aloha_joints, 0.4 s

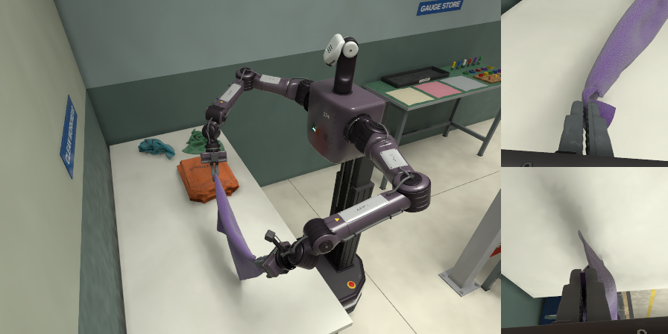R joints 102 45 -111 91 -45 22 63, 583 -110 1067, 16 53 -83, -98 18 -8, 3. L joints 103 72 -117 82 -40 38 -127, 583 362 1066, 37 -61 -70, -86 -51 -1, 3. Torso joints 827. Base. Camera 831 936 1921, -30 -74 -60, -92 39 -3
[1.799, 1.264, -2.045, 1.428, -0.699, 0.659, -2.208, 0.03, 1.773, 0.784, -1.933, 1.591, -0.784, 0.377, 1.096, 0.03, 0.827, 0.000, 0.000, 0.000]

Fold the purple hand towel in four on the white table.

[1.697, 1.280, -2.091, 1.458, -0.622, 0.622, -2.280, 0.02, 1.676, 0.856, -1.997, 1.731, -0.639, 0.186, 1.065, 0.01, 0.829, 0.000, 0.000, 0.000]
